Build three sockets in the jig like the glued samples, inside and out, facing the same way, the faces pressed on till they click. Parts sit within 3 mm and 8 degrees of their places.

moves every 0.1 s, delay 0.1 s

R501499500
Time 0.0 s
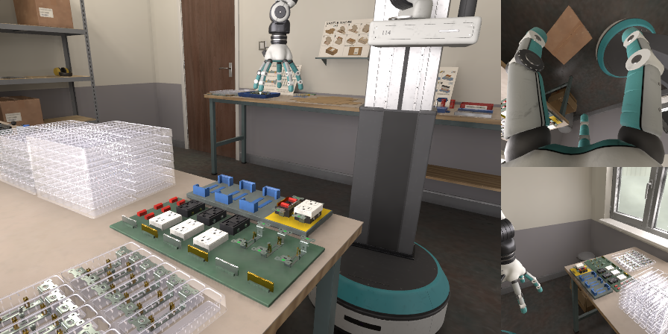C517 R527516572500600500589500454158t500410647i585472647m553573647r447573647l415472647e580367571

Ri502499499l498499499
Ri510497495l490497495
Ri519494489l481494489
Ri518494489l482494489
Ri516495489l484495489
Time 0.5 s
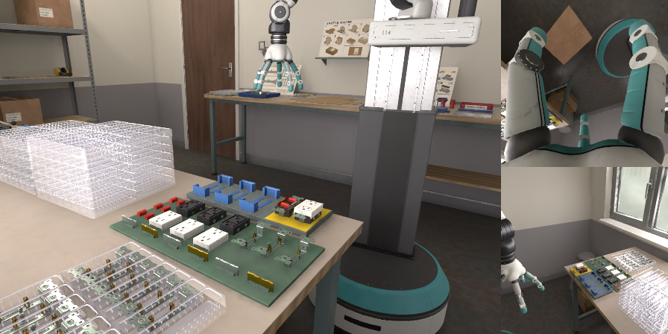C517 R527516572500600500589500454158t500410647i597468641m553573647r447573647l403468641e580367571

Ri513496490l487496490
hold
hold
R501499499500501500500
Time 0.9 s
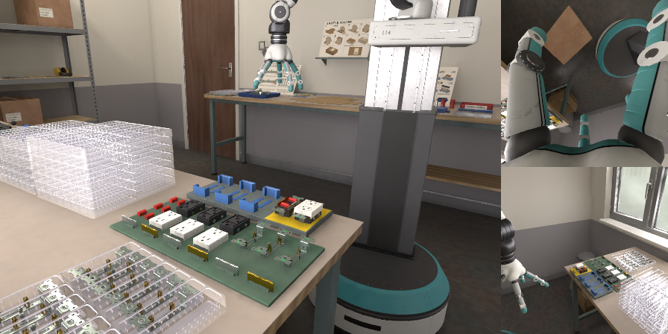C517 R527516572500600500589500454158t500410647i612464630m553573647r447573647l388464630e580367571

R503495494500506500500t500504500m498497500r502497500
R505491488500514500500t500507500m496494500r504494500
R508485480500524500500t500510500m494492500r506492500
R510479472500531500500t500511500m494491500r506491500
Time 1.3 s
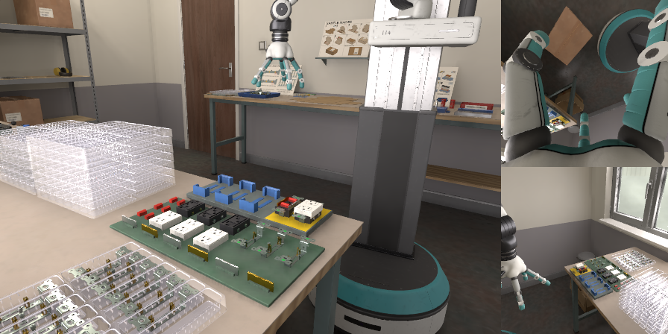C517 R528514568500600500581500441153t500415647i613463629m550568647r450568647l387463629e582366569

R511476467500536500500t500509500m494491500r506491500
R512475465500540500500t500507500m494491500r506491500
R512474465500541500500t500505500m493491500r507491500
R512474465499541500500t500505500m493491500r507491500
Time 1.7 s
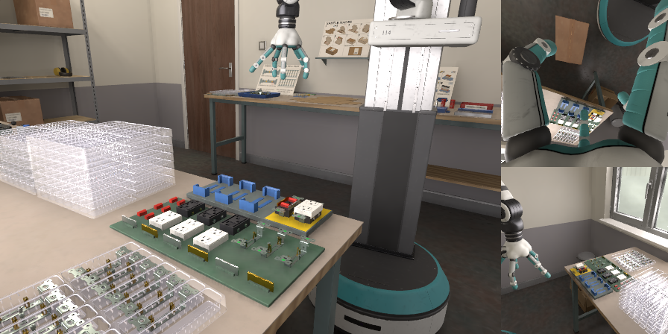C517 R532503553500600501535501406128t500427647i613463629m542558647r458558647l387463629e591359563

R511474465499541500500t500506500m493491500r507491500
R512474465499540499500t500507500m493491500r507491500
R512474465499540499500t500508500m493491500r507491500
R512474465500541500500t500508500m493491500r507491500
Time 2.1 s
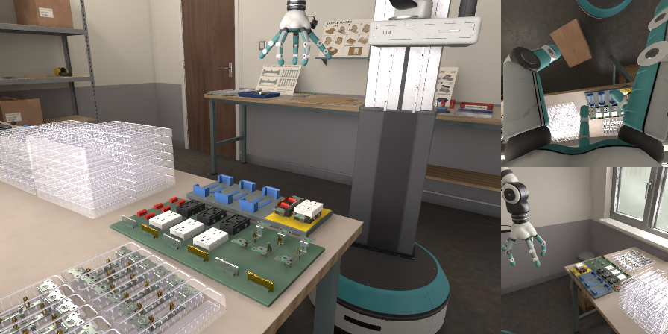C517 R537492537500600500474500404106t500434647i613463629m534547647r466547647l387463629e602354558

R512475466500541500500t500509500m493490500r507490500
R511475466499541500500t500509500m493490500r507490500
R511474465499541500500t500508500m493490500r507490500
R511474465499541499500t500509500m493490500r507490500
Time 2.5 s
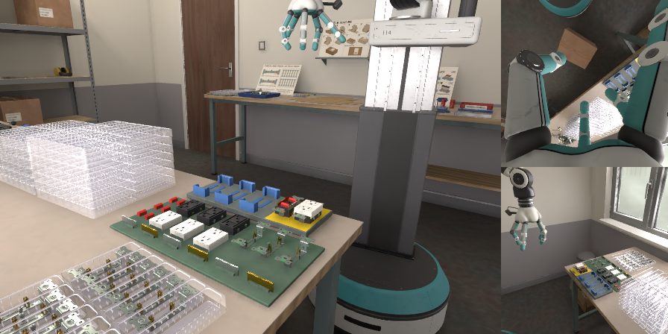C517 R542480522499600501421500438081t500444647i613463629m526536647r474536647l387463629e610351556

R511474466499541499500t500510500m493490500r507490500
R511475466499540500500t500511500m493490500r507490500
R511477469499537500500t500511499m493490499r507490499
R509480473499532499500t500512499
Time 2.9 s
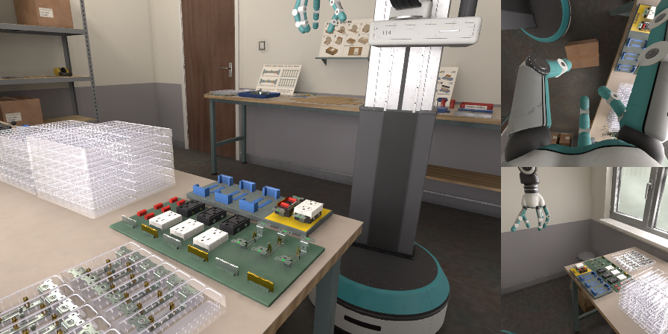C517 R547469506499600500400499495055t500456647i613463629m519525647r481525647l387463629e616349554

R506485481499524500500t500512500m496495500r504495500
R504490489500515500500t500512500m497496500r503496500
R502495495500507499500t500511500
Rt500504499
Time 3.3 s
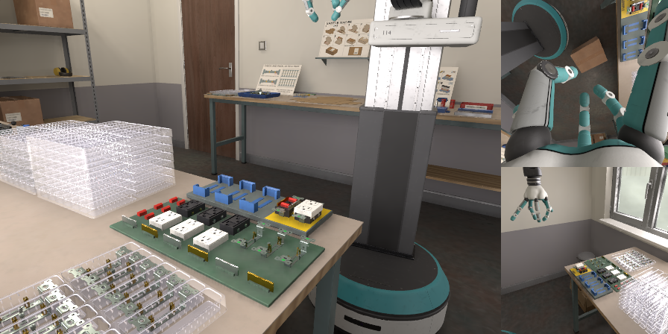C517 R550463498500600501404500527035t500471647i613463629m514519647r486519647l387463629e618349553

Rt500507497i497501502m495493497r505493497l503501502
Rt500501500i499500500m500499500r501500500l501500500
Rt500503501i500500499m500501500r500501500l500500499
Ri502499499m502503501l498499498
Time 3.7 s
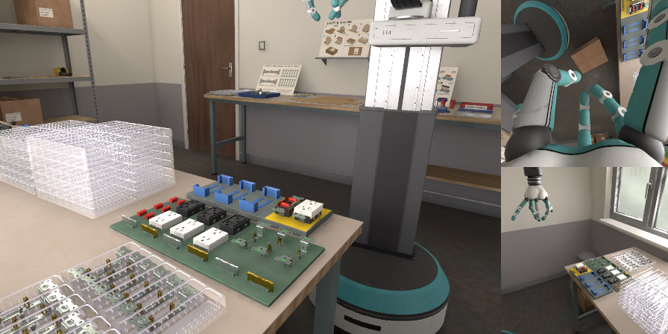C517 R549464498500600500404500528024t500477645i611464630m511515646r489515646l389464630e618349552

R501499502t500502499m499498499r501498499l499500500
R501498503t500509495i498501502m495492496r505492496l501500502
Rt500501500i500500501m500501500r499500500l500500501
hold
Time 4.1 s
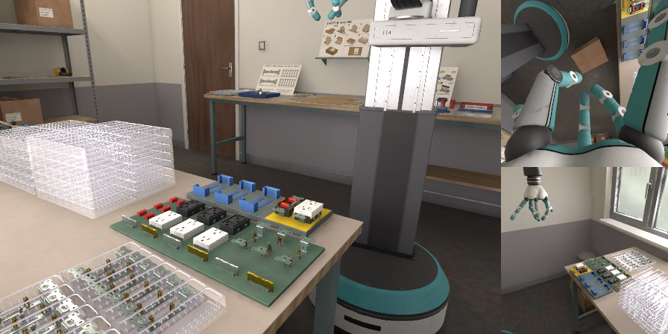C517 R550463498500600500404500527018t500482644i612464630m510513644r490513644l387463629e618349553

hold
Rl499500499
Rm501501501 B503500500
Rr500501501 B509501500
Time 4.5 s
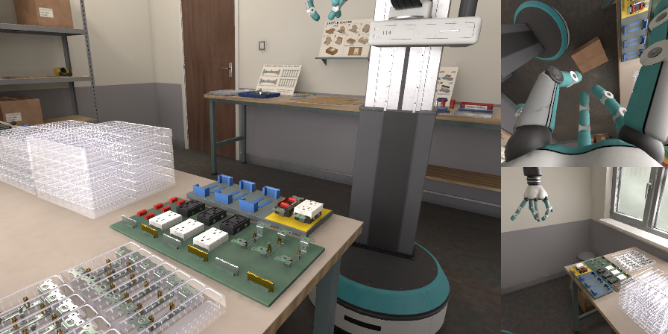C517 R550463498500600500404500527026t500479646i612463629m512517646r487517646l389464631e618349553

R499500500l498499498 B516501500
B522501500
B527502500
Rl499500499 B532502500
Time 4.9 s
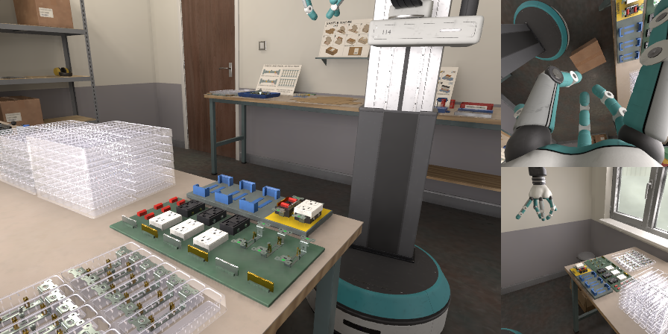C517 R546463491500600500404500527027t500479646i612463629m513518647r487518647l388463630e615349547

B537502500
B541503500
B545503500
Rl498499498 B548503500
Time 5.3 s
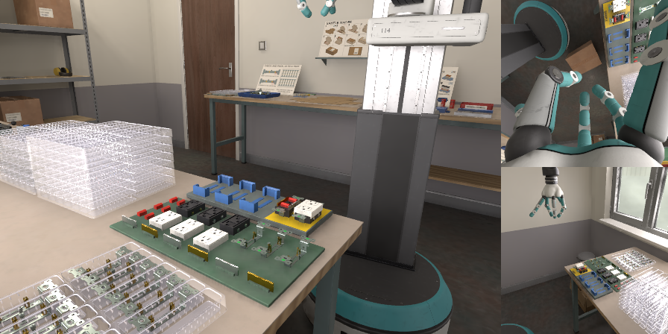C517 R540463475500600500404500527027t500479646i612463629m513518647r487518647l389464631e609349532

B550503500
Rl498499498 B551503500
Rl500500499 B552504500
B552504500
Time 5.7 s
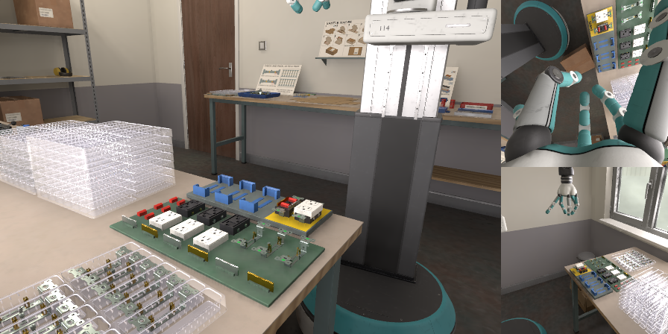C517 R530463454500600500404500527027t500479646i612463629m513518647r487518647l387463629e600349512

B551503500
B549503500
Rl499500500 B547503500
Rl500500501 B544503500
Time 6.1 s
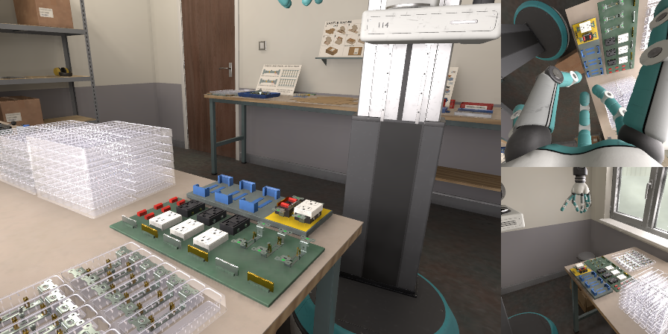C517 R521463434501600500404500527027t500479646i612463629m513518647r487518647l388464629e591349491

Rl500500501 B540502500
B535502500
B530502500
B525502500
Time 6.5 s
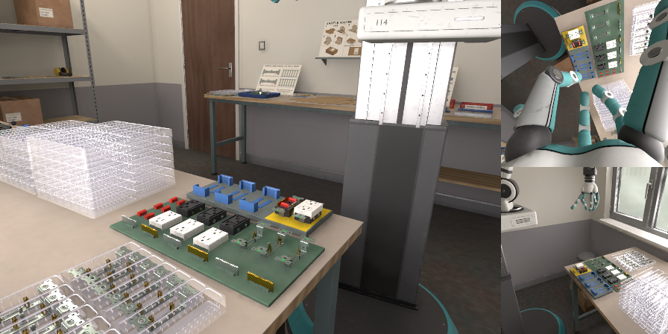C517 R515463418501600500404500527027t500479646i612463629m513518647r487518647l388464630e584349474

Rl499500499 B520501500
B513501500
B507501500
R501499502l498499498
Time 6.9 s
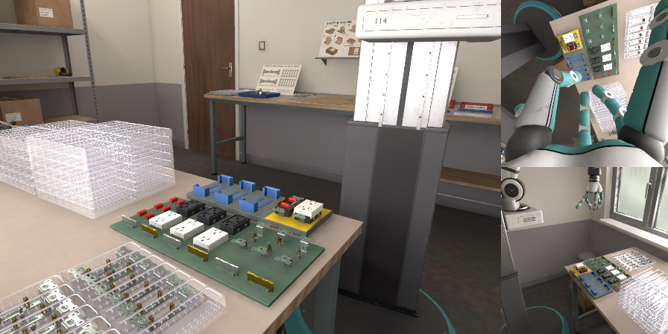C517 R511463411501600500404500527027t500479646i612463629m513518647r487518647l389464631e581349466

hold
Rl498499498
hold
hold
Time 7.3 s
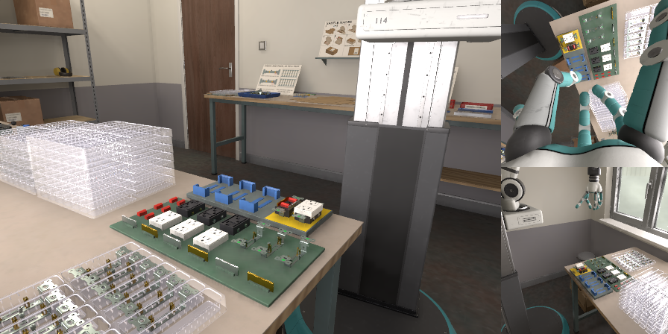C517 R512463411500600500404500527027t500479646i612463629m513518647r487518647l387463629e580349465

R500500501
R500503502e500504500
R501507502e500508500
R501511501e501512500
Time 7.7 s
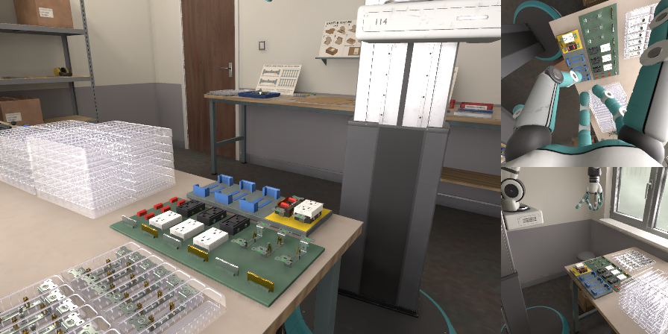C517 R512465411500600500404500527027t500479646i612463629m513518647r487518647l387463629e580350465

R500514501e500516500
R500518501e500519500
R500522501e499520499
R500524501e498520499
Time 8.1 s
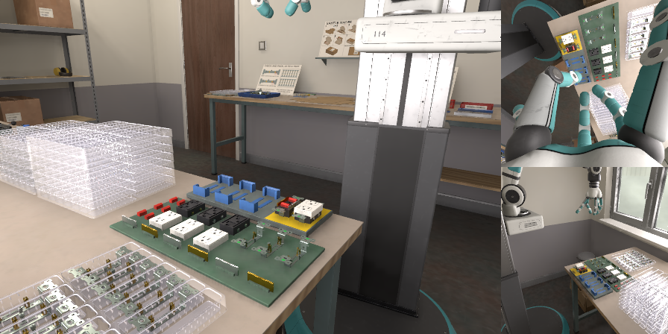C517 R512472411500600500404500527027t500479646i612463629m513518647r487518647l387463629e580357465

R500522501e499520499
R501519502e500520500
R501518502e501520501
R501520501e500521500
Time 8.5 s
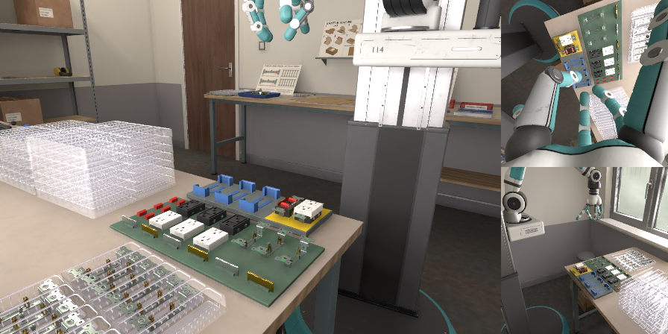C517 R512482411500600500404500527027t500479646i612463629m513518647r487518647l387463629e580366465

R500521501e499521500
R500519501e500520500
R500519501e500520500
R500519501e500520500
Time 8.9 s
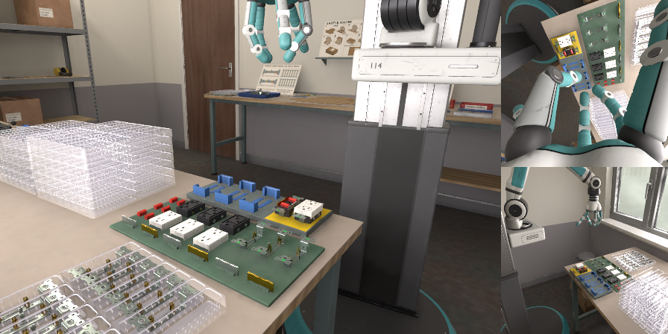C517 R512492411500600500404500527027t500479646i612463629m513518647r487518647l387463629e579375465

R501520501e500520500
R501519501e500520500
R500518501e501520500
R500519501e500520500
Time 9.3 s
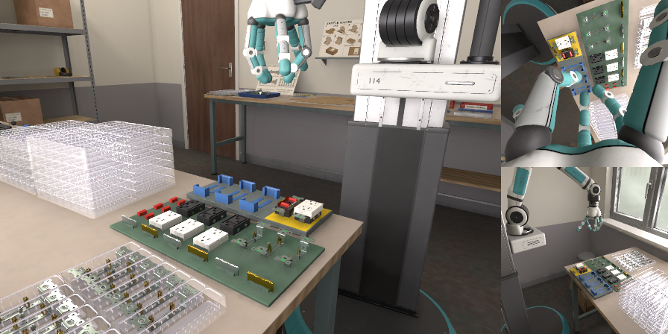C517 R512501411500600500404500527027t500479646i612463629m513518647r487518647l387463629e579384465

R500519502e500520500
R500518501e500520500
R500519501e500520500
R501519501e500520500
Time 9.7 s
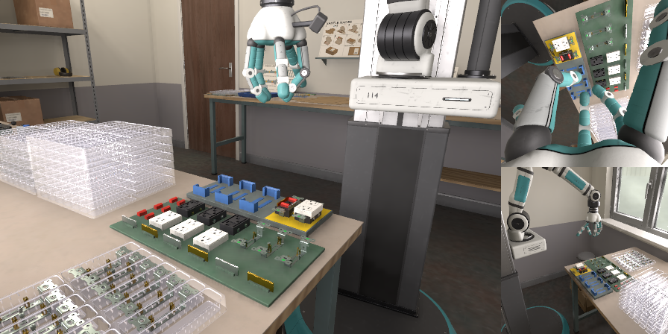C517 R512509411500600500404500527027t500479646i612463629m513518647r487518647l387463629e580393465

R501519501e500520500
R500519501e500520500
R500519501e500520500
R500519501e500520500
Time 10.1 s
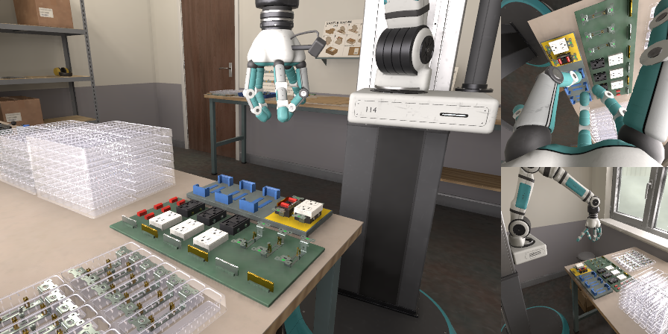C517 R512518411500600500404500527027t500479646i612463629m513518647r487518647l387463629e580402465

R500519501e500520500
R500519501e500520500
R500519501e500520500
R501519501e500520500
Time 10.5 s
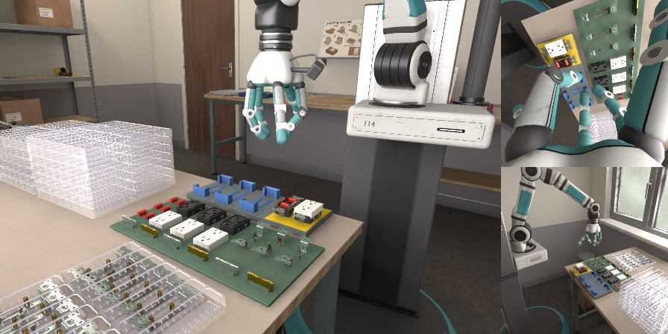C517 R512527411500600500404500527027t500479646i612463629m513518647r487518647l387463629e580411465

R501519501e500520500
R500518501e501520501
R500514501e502520502
R500510501e502515502
